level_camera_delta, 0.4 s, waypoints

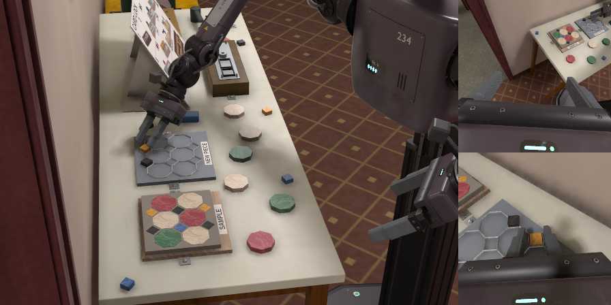R -215 1025 1531, -47 62 -63, -80 0 60, 30. L 241 671 817, -66 68 32, 43 -1 90, 110. Base. Camera 1920, 0 57 82, 100 0 0

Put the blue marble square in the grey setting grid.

R502474426500499500505 L501500500500500500500 B500501500
